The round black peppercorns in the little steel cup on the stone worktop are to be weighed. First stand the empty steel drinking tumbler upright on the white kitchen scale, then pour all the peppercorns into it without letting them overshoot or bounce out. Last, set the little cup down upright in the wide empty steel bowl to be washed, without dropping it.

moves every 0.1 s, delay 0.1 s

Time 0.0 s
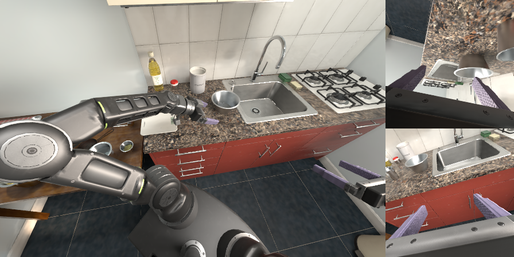C553 R631620296484555582599505516110e578544202 L527621367571560537461489591110e434550276

hold
L499500500501501501500
L499501501504505505500
L498503503510511512500
R499499499 L495507506516518520500e516491506
L492510509520525527500e523488509
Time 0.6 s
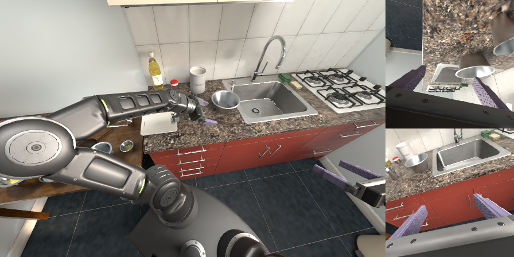C553 R631620296484555582599505516110e578544202 L526622368565567536480470593110e438548278

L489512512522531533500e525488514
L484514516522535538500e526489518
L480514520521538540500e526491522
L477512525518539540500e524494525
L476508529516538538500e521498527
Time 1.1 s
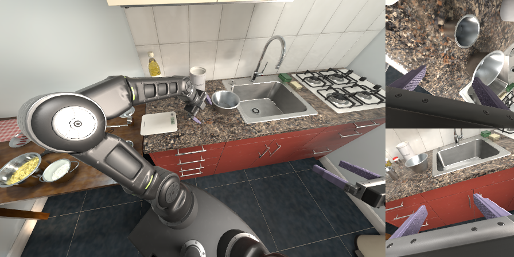C553 R631621296484555582599505515110e578544202 L517630378532589533568454557110e451542289

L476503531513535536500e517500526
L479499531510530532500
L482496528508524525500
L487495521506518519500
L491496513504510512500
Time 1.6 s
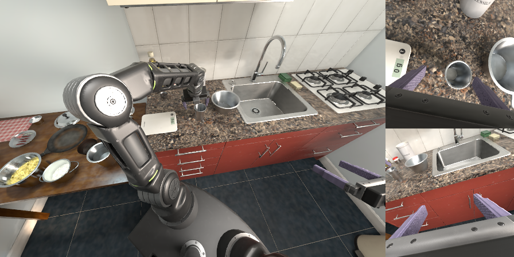C553 R631620296484555582599505516110e578544202 L507630394502592540600495505110e458544301

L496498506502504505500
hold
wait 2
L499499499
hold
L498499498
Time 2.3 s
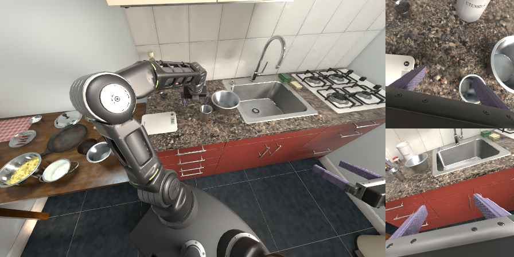C553 R631620296484555582599506516110e578544202 L506629396500591542600500501110e458544302

hold
hold
L501499499500501500488
L508499496500502500500
L517499492500504500500
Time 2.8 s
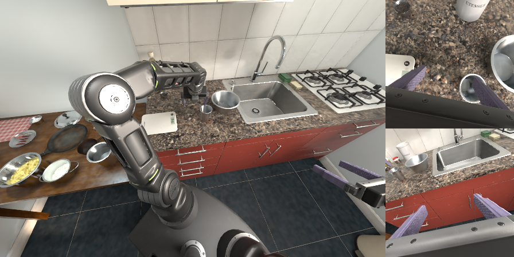C553 R631620296484555582599506516110e578544202 L507629395500591542600500500108e458544301

L526499489500507500500
L531500488500508500500
L529507491500507500500
L524514496500506500500
L514520503500504500500
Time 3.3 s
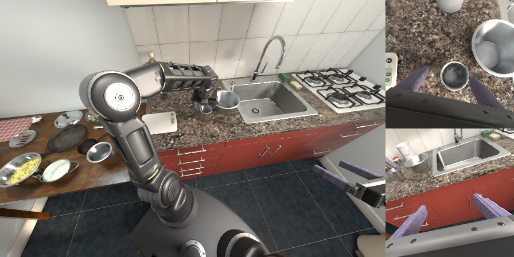C553 R631621296484555582599506516110e578544202 L521631390505591541599500488098e460544304

L505522508
L500521509
L500518508
L500513506
L500509504
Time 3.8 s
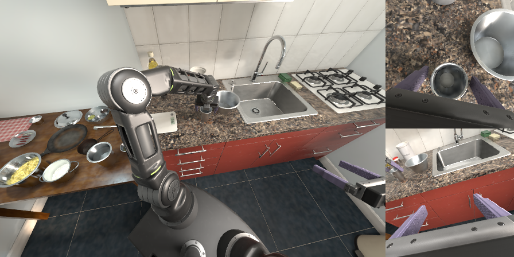C553 R631621296484555582599506516110e578544202 L524643395506591541599500486098e464547313

hold
L499501500
hold
L499499499500500500467
hold
hold
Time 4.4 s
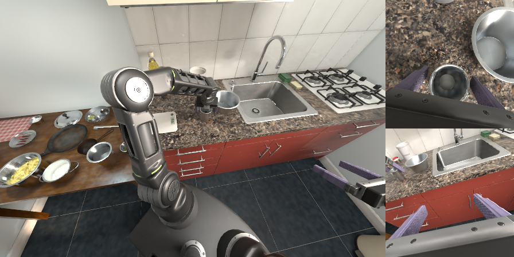C553 R631621296484555582599506516110e578544202 L524645395506591541599500486098e464548314

hold
hold
hold
hold
hold
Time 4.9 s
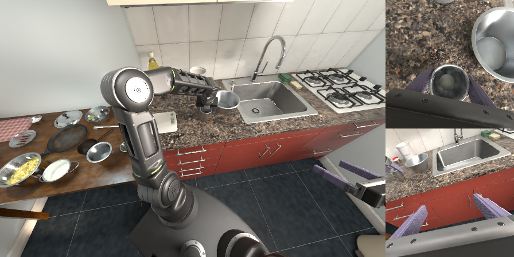C553 R631621296484555582599506516110e578544202 L524645395506591541599500486075e464548314

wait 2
L497490499500499500500
L494480499500498500500
L488473498500497500500
L480472497500495500500
L466480495500493500500
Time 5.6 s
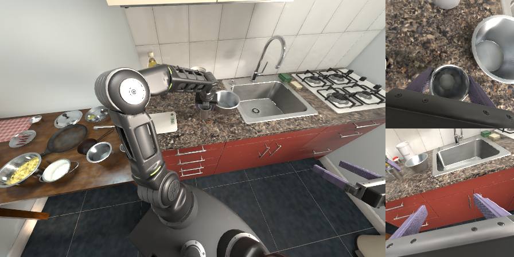C553 R631620296484555582599506516110e578544202 L520636395504591541599500489075e461545308

L454491494500491500500
L449497493500490500500
L447499493500490500500
L447499493500490500500
L448499492500490500500
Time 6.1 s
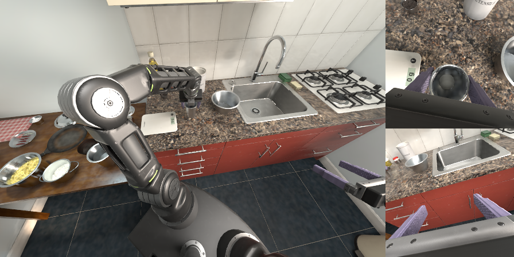C553 R631620296484555582599506516110e578544202 L494632392498591542600500507075e455542293

L448500492500491501500
L448500493499491501500
L449499493499490500500
L451499493500491500500
L456500494500492501500
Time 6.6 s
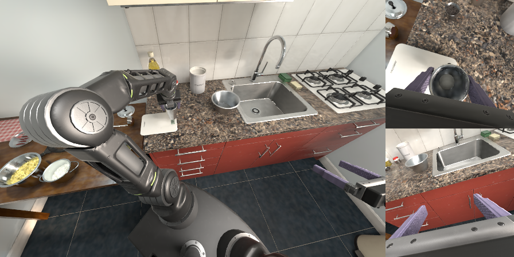C553 R631620296484555582599506516110e578544202 L466632389490591541597500525075e452542283

L461501494500493501500
L467504495500494500500
L473506496500494500500
L478507497500495501500
L484507498500497500500
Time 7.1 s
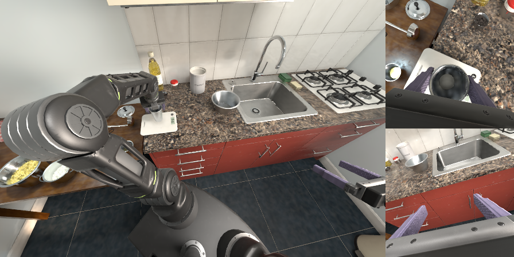C553 R631620296484555582599505516110e578544202 L447634386485591539593500537075e451542282

L491504498
hold
hold
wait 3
L501500500
hold
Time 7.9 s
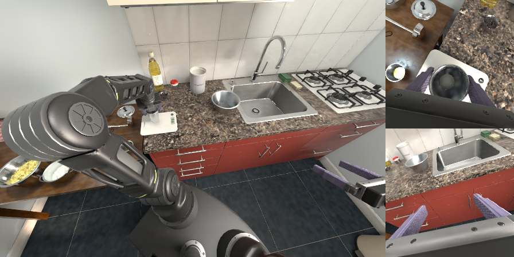C553 R631620296484555582599505516110e578544202 L444636386484591538592500538075e451542282

hold
L500499500
hold
L500500500
L500505499
L500509498
L499509499
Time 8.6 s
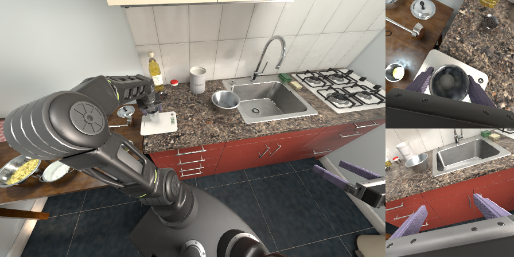C553 R631620296484555582599505516110e578544202 L444638386484591539592500538075e451542283

L499507499
L500504499
L500501499
R500500500 L500501499500500500500
hold
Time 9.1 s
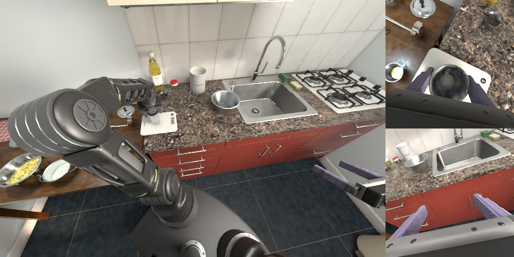C553 R631620296484555582599505516110e578544202 L444640386484591539592500538075e451542284

hold
L500501499500500500523
hold
hold
hold
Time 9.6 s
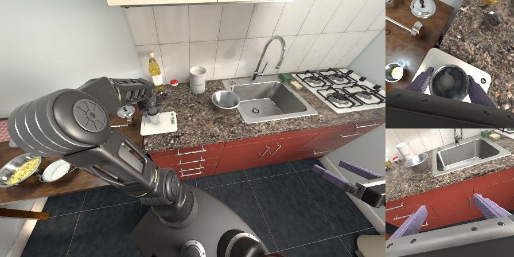C553 R631621296484555582599505516110e578544202 L444640386484591539592500538077e452542284

hold
hold
L500498500
L500488498
L501477497
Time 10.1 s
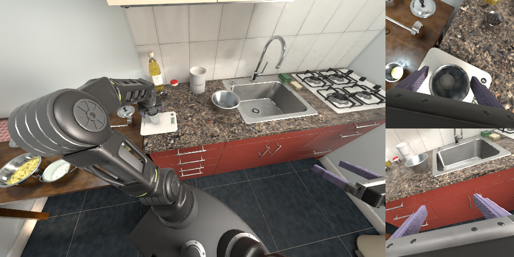C553 R631621296484555582599505516110e578544202 L444640386484591539592500538098e451542282

L503467499
L503463505500501500500
L503473524501502500500
L503487543501504500476
L502496552501504501500
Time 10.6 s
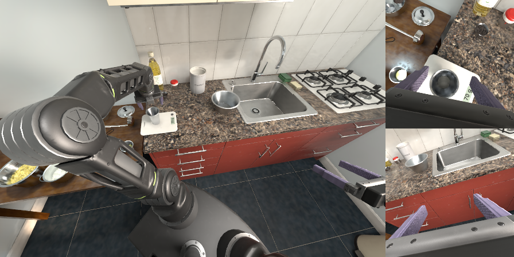C553 R631620297484555582599505516110e578544203 L446625390485590540593500537098e451542282

L502500552502504501500
L502508550502505500500
L502516548503506501500
L501521547503506501500
L502522545503506501500
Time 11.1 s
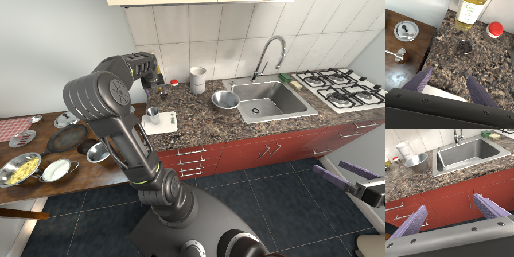C553 R631621296484555582599505516110e578544202 L448629420488589543596500527074e455549311

L501522542503505500500
L501520538503505500500
L501517532502504501500
L500515528502503501500
L501512523502503500500
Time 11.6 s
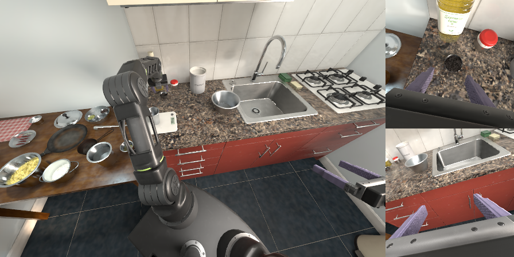C553 R631621296484555582599505516110e578544202 L449640442491588546598501518074e458560329

L500509518502503500500
L500504509
hold
hold
L499499499
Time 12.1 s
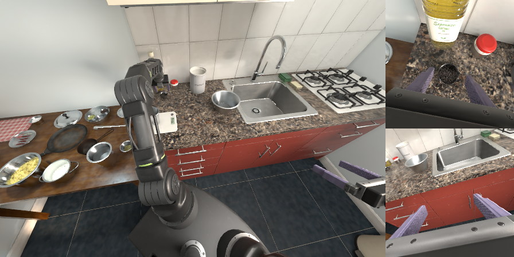C553 R631621296484555582599505516110e578544202 L449643448493588548599500515074e458564333

hold
L499503501
L499510503
L498516504
L497519504
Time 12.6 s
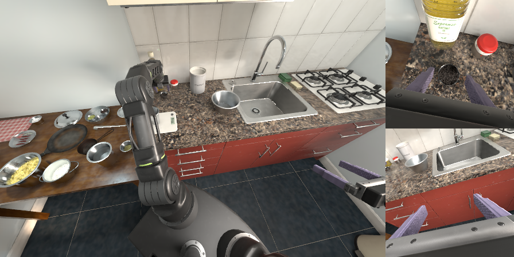C553 R631621296484555582599505516110e578544202 L449645449493587548599500515074e458566334

L497519503
L499517502
L500513501
L500509500
L500506499
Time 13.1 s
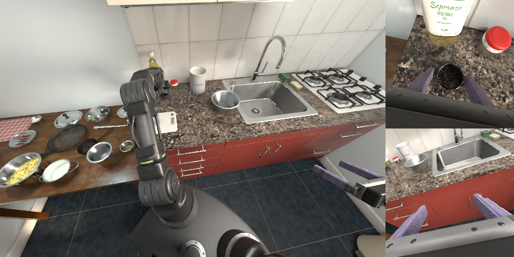C553 R631621296484555582599505516110e578544202 L448656451493587548599500515074e458570338

hold
hold
L500499499500500500475
hold
hold
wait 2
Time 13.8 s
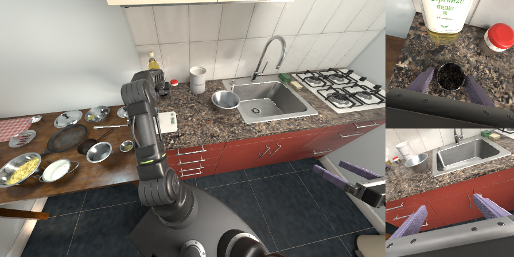C553 R631621296484555582599505516110e578544202 L448657451493587548599500515074e458571338

hold
hold
hold
hold
L500498499500500500490
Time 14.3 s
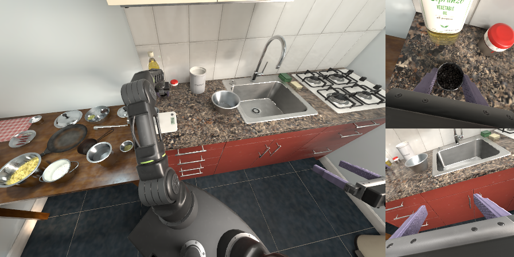C553 R631621296484555582599505516110e578544202 L448657451493587548599500515057e458571338

hold
hold
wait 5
L499498498
hold
hold
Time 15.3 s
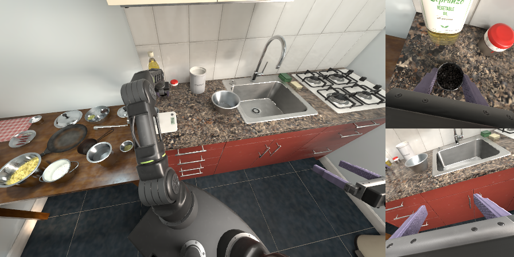C553 R631621296484555582599505516110e578544202 L448657451493588548599500515057e458570338

hold
L500492496
L500483493500499500500
L501475489
L502470486500498500500
L501463482500497500500
